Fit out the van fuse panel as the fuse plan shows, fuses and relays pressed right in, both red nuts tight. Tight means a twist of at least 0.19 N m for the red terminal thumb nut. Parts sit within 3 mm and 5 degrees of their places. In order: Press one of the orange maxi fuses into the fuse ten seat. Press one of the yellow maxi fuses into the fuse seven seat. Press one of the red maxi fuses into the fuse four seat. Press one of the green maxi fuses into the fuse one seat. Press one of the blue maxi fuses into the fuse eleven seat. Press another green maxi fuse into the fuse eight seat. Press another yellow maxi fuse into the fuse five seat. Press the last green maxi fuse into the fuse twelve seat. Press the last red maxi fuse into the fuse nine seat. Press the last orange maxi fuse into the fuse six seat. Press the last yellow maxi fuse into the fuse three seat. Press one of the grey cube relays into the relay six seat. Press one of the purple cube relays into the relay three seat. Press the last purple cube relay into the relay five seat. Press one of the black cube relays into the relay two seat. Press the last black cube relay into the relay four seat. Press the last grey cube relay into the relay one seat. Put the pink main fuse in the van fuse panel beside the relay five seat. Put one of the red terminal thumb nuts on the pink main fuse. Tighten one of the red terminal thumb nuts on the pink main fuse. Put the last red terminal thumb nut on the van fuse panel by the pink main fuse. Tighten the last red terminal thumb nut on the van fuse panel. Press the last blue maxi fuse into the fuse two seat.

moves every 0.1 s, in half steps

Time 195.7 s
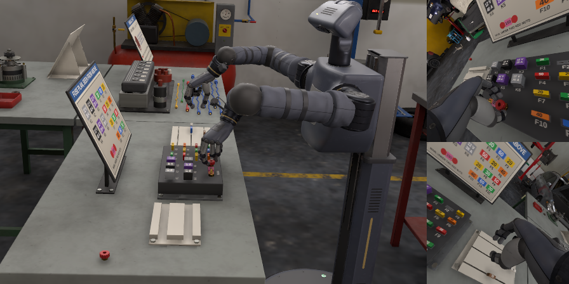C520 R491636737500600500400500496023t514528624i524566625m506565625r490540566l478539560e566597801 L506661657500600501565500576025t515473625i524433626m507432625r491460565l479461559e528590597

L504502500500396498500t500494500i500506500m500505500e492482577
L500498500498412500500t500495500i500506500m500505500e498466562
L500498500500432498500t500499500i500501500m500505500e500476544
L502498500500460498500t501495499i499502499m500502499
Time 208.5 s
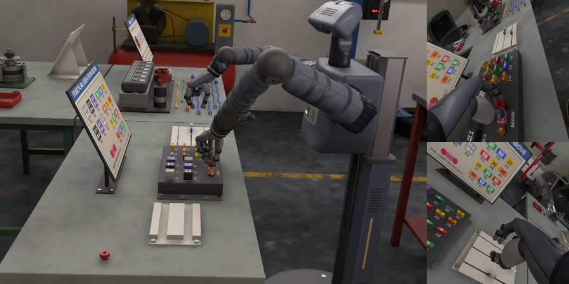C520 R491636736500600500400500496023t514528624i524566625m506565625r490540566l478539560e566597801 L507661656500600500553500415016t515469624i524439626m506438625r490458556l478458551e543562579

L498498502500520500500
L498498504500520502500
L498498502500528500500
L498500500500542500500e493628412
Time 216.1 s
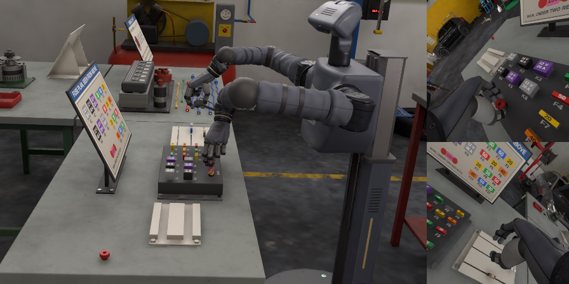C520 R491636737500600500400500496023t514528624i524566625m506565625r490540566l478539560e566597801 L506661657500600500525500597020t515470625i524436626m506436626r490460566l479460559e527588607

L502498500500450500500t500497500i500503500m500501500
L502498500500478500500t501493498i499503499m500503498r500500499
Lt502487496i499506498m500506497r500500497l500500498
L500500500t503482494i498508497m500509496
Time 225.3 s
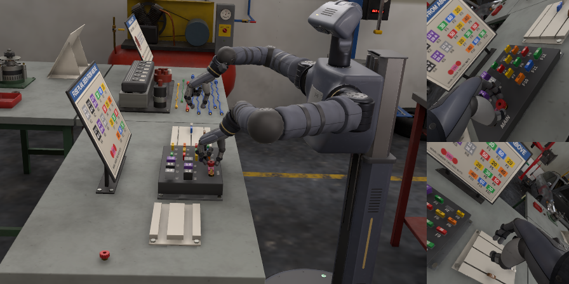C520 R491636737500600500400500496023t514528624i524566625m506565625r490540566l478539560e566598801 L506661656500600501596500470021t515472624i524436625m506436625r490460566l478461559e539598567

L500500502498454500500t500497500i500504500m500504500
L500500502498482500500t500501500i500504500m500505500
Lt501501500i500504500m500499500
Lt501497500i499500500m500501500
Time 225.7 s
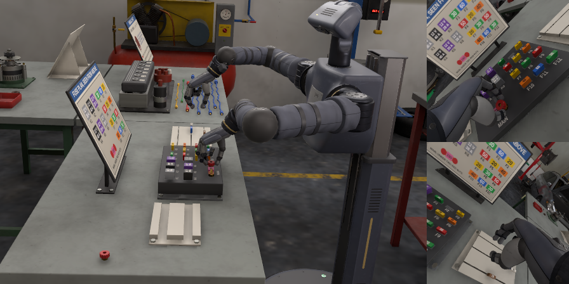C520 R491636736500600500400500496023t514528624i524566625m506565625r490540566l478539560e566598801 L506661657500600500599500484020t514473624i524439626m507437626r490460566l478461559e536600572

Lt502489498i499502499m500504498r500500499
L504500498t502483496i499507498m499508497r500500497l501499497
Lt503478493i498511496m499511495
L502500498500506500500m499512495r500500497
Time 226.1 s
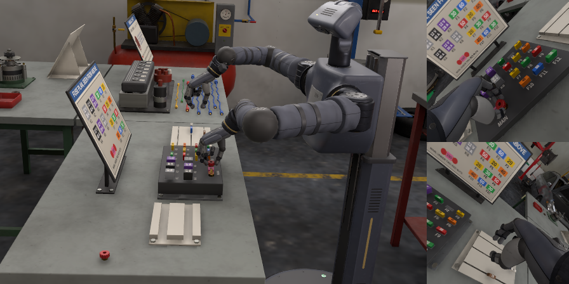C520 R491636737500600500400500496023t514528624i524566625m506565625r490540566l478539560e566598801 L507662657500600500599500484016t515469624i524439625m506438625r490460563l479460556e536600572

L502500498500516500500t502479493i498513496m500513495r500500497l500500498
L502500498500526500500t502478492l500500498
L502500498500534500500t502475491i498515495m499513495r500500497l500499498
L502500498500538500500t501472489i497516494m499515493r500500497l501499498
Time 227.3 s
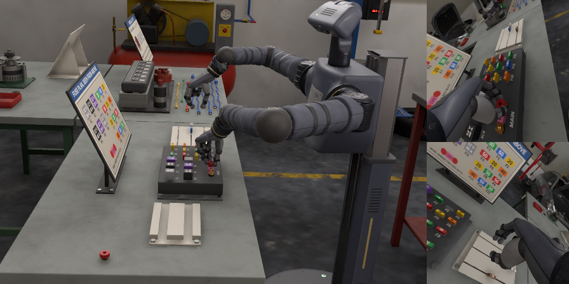C520 R491636736500600500400500496023t514528624i524566625m506565625r490540566l478539560e566598801 L506662656500600500559500419014t520468624i523438626m505440625r490458556l478458551e544596561

L502498502500530500500
L502498502500518500500t492472488r500499499
hold
L504498500500504500500t490472488m501512494
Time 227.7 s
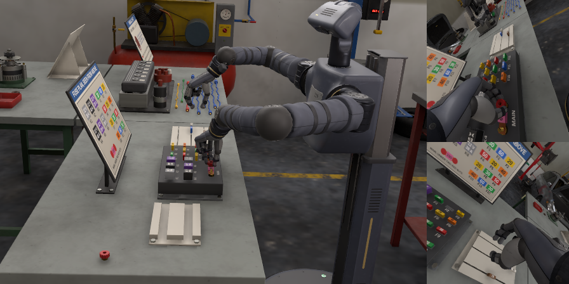C520 R491636736500600500400500496023t514528624i524566625m506565625r490540566l478539560e566598801 L506662656500600500550500413014t520468624i523438626m505440625r490457556l478458551e544594561

hold
hold
Lt494475490i498517494m500511495
L504498502500498500500t494488497i499508498m500505498
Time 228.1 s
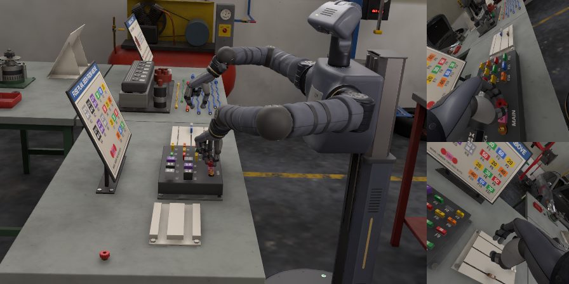C520 R491636737500600500400500496023t514528624i524566625m506565625r490540566l478539560e566598801 L506662656500600500550500413014t520468624i523438626m506440625r490457556l478458551e544594561

L504498502500474500500t500501500i500499500m499500500
L506500501500448498500t500502500i500498500m500498500
Re500498500 L506502501500422498500t500502500i500497500m500497500e489554513
L502502502498406500500t496496499i500504499m501503499r500503510l501503509e477574528
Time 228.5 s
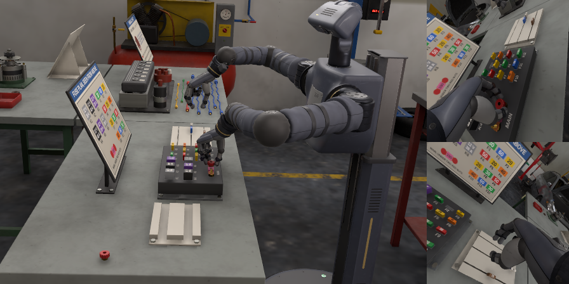C520 R491636737500600500400500496023t514528624i524566625m506565625r490540566l478539560e566597801 L507662656501600500582499443020t520471624i524435626m506435626r490457556l478458551e542599563

L500500500500410502500t497483495i499511497m500510496r500502508l501503507
L500500500500426502500t499473490i498516495m500516493r500501504l500501503
L500498498498456502500t502472489i498515495m499517493r500500497l500500498
Lt504477492i498510497m499515494r500500497
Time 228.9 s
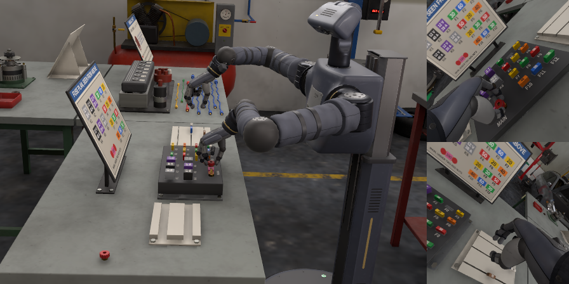C520 R491636737500600500400500496023t514528624i524566625m506565625r490540566l478539560e566598801 L507662657500600500598500483015t515468624i524440625m507436626r490459562l479461556e537606571

L499498494500504500500t505474490i498511496m499517493r500500497l501499498
L499500494500518500500t506471488i497512495m499518492r500499497l501499498
L500500496500528500500t505470487i497513495m499519491l501499498
L500498496500534500500r500499498l500500498
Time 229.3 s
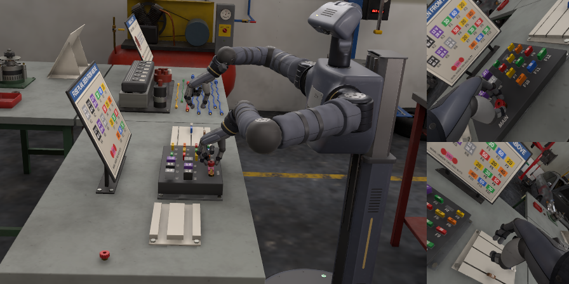C520 R491636737500600500400500496023t514528624i524566625m506565625r490540566l478539560e566598801 L507662657500600500595500469014t518467624i524439625m507437626r490459558l479460553e539606568

L500498496500538500500r500499498
L500498498500540500500l500499498e516486478
L500498498500540500500
L500498500500540500500i497516494m499516492r500499499l500499499
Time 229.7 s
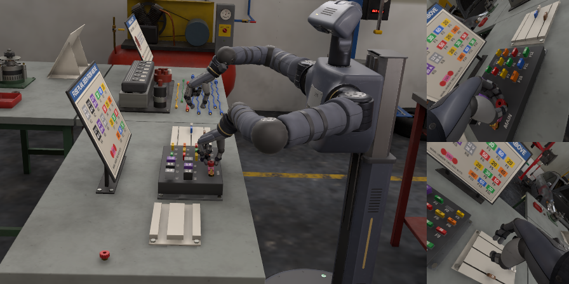C520 R491636736500600500400500496023t514528624i524566625m506565625r490540566l478539560e566597801 L507662656500600499582499443014t522467624i524438626m507439625r490458556l479459551e542604564

L502498500502540500500
L502498500502540500500
L504498502502540502500t495472488m499514494
L504498502502540502500
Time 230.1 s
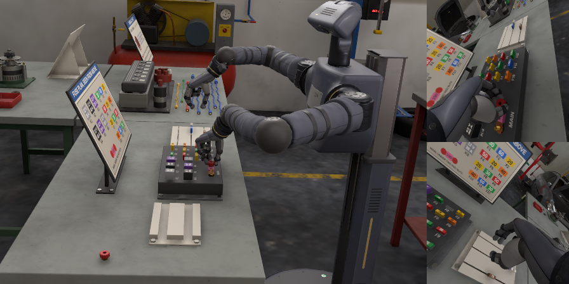C520 R491636737500600500400500496023t514528624i524566625m506565625r490540566l478539560e566597801 L506662656500600500563500422012t525465623i524438626m506440625r490457556l478459551e544602561

L504498502500534500500
L502498502500526500500t491474489e498488502
L504498502502518500500
Lt488474488m500512494
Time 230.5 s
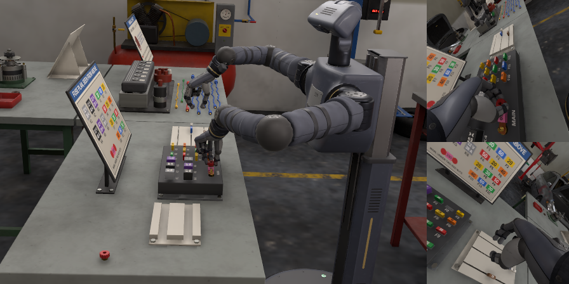C520 R491636737500600500400500496023t514528624i524566625m506565625r490540566l478539560e566597801 L506662656500600500550500413010t527465623i524438626m505441625r490457556l478459551e544601560

hold
Lt487474488
Lt491479491i497514495m500509495
L504496502500502500500t495492498i499505499m500504499
Lt500501500i500499500m500499500
L504494502t500502500i501498500m501498500
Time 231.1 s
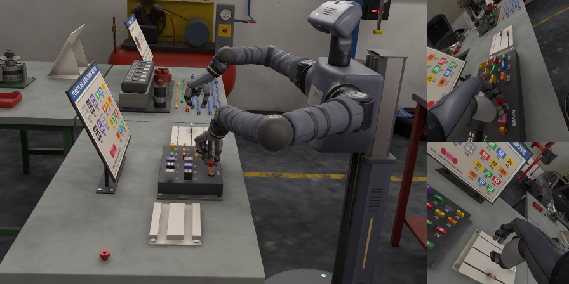C520 R491636737500600500400500496023t514528624i524566625m506565625r490540566l478539560e566597801 L506662656500600500550500413013t528465623i524436626m504440625r490457556l478459551e544601560

L504492502t499503500i500498500m501497500
L502480500t499504500i500497500m500497500
L497466492t494511500i500492499m500490499r500502503l501502502
L480462462t492510501i500493499m501490499r500502506l500502505
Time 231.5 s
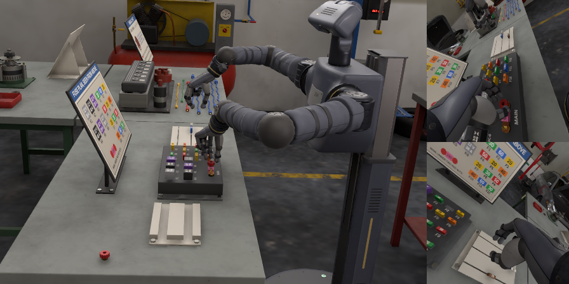C520 R491636737500600500400500496023t514528624i524566625m506565625r490540566l478539560e566597801 L506657655500600500549500413027t524473623i524430625m505432625r490459558l479460552e545599559

L463470429t491508501m501493500r500502506l501502505
L452482408500498500500t494504501r500500503l500501503
L452494402500492500500t496502500r500500502l500500502
L452500404502482500500r500500502l500500502e541500466
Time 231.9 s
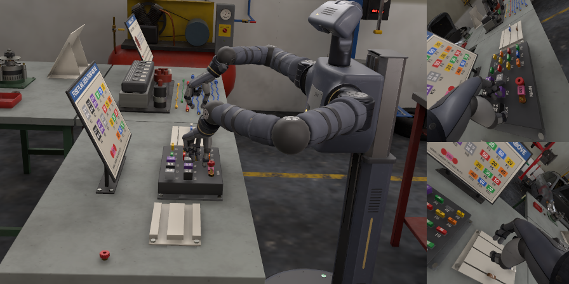C520 R491636736500600500400500496023t514528624i524566625m506565625r490540566l478539560e566597801 L496654635500600501553500415037t516479624i524427625m506427625r490459563l478461557e553598551

L455500410502472502500
L457498416500466502500t499500500r500500502l501500502
L460500420500464502500i499501500r500500502
L462500423502462502500
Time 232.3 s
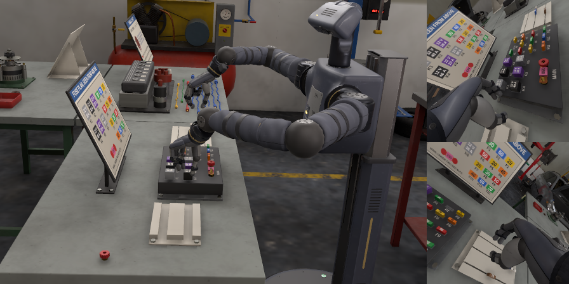C520 R491636737500600500400500496023t514528624i524566625m506565625r490540566l478539560e566598801 L486654617499600502573502431036t515479624i524428625m506427625r490460565l479461559e561598545

L464500425502462504500l500500501
L467500429500462504500
L467500433500462502500e515494490
L467500435500462502500e513490493
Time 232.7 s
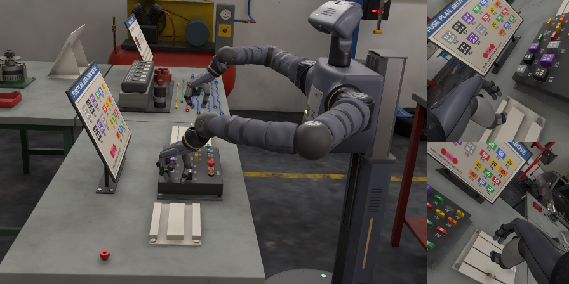C520 R491636736500600500400500496023t514528624i524566625m506565625r490540566l478539560e566597801 L478653602496600502589504455036t515479624i523428625m506427625r490460566l479461560e565598542

L467500437500462504500
L467500437500462504500
L467498437500462504500
L469500437500462504500
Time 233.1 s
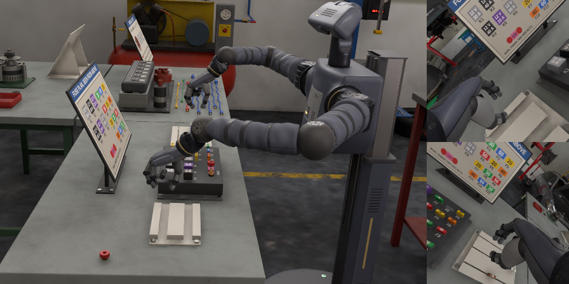C520 R491636737500600500400500496023t514528624i524566625m506565625r490540566l478539560e566598801 L471654588493600502598507482036t515479624i523428625m506427625r490460566l479461560e567598541

L469500437500462504500
L467500437498462502500
L467500437498462502500
L467500435498462504500e489494507
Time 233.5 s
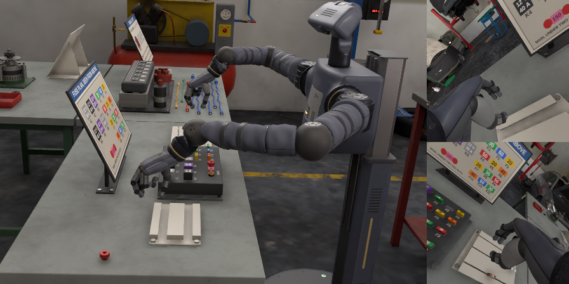C520 R491636737500600500400500496023t514528624i524566625m506565625r490540566l478539560e566598801 L464654576491600500599509507036t515479624i523428625m506427625r490460566l479461560e565599542

L467500433498462504500
L465498431498462504500
L465500429498464502500
L462500425498464502500
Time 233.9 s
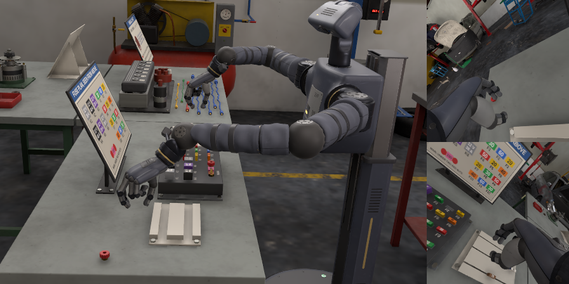C520 R491636737500600500400500496023t514528624i524566625m506565625r490540566l478539560e566597801 L457653561490599497593511535036t515479624i523428625m506427625r490460566l479461560e561598545

L460502422496464502500
L457504416496466502500
L455508416498470504500
L461526430498480502500
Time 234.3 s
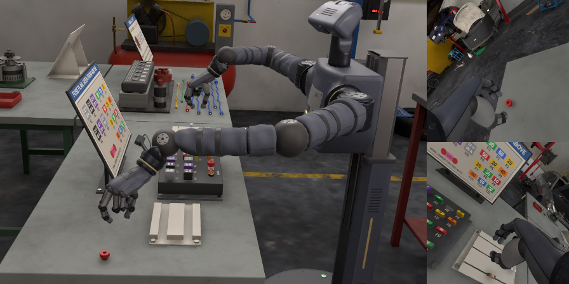C520 R491636737500600500400500496023t514528624i524566625m506565625r490540566l478539560e566597801 L446655541489599493580513559036t515479624i523428625m506427625r490460566l479461560e553601551

L471544449
L481546470e477520527
L491536487
L498522498
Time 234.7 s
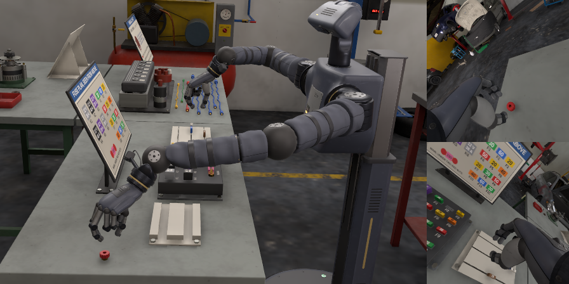C520 R491636736500600500400500496023t514528624i524566625m506565625r490540566l478539560e566597801 L442663535490599492579513560036t515479624i523428625m506427625r490460566l479461560e547605557

L500512500
L500506500
hold
hold
hold
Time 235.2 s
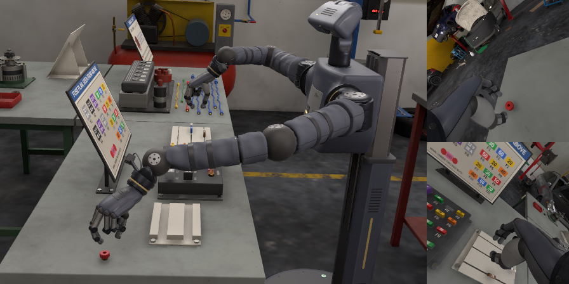C520 R491636737500600500400500496023t514528624i524566625m506565625r490540566l478539560e566597801 L442665535489599492579513559036t515479624i523428625m506427625r490460566l479461560e547606558

L496510500
L490524501
L488540501
L488546499
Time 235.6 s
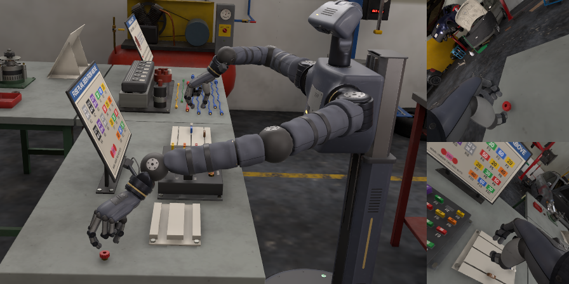C520 R491636737500600500400500496023t514528624i524566625m506565625r490540566l478539560e566597801 L441669536489599492579513559036t515479624i523428625m506427625r490460566l479461560e544609561

L492540499
L496526498t500497500i500502500m500503500
L500512498t500496499i500501500m500502499l500500499
L500504500t500498500i500502500m500502500l500499500
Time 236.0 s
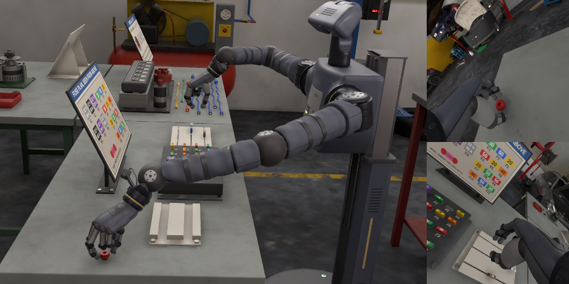C520 R491636737500600500400500496023t514528624i524566625m506565625r490540566l478539560e566597801 L440676535489599492579513559032t515477624i523429625m506429625r490460566l479461560e542613565

L500502500t500496500m500502500
Lt500501501m500501501l500500501
Lt500496500i500502500m500502500l500500499
Li500503500m500504500l500501500
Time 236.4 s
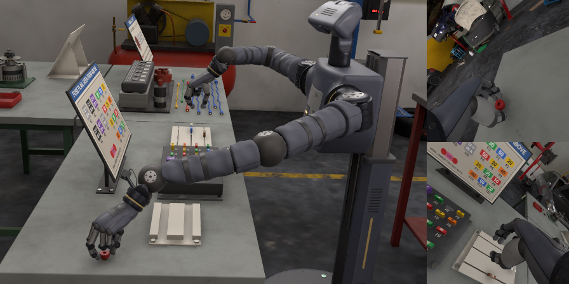C520 R491636737500600500400500496023t514528624i524566625m506565625r490540566l478539560e566597801 L440677535489599492579513559028t515474624i523431625m506431625r490460566l479461559e542614565

Lt500495500i500504500m500505500
Lt500496500i500504500m500505500
Lt500497500i500504500m501505500
Lt500501500i500504500m501500500
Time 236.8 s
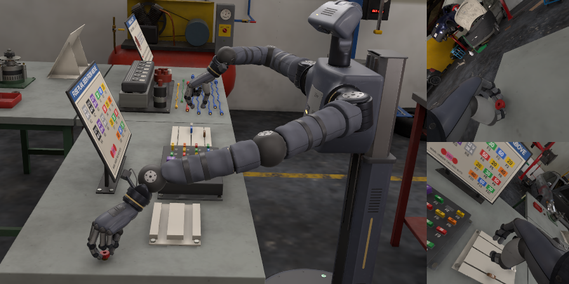C520 R491636737500600500400500496023t514528624i524566625m506565625r490540566l478539560e566597801 L440677535489599492579513559020t516471625i523436625m506436626r490460566l478461560e542614565

Li500504500
Li500504500
Lt500499500i501500500m500501500
Lt500493499i500501500m499504499l500499499
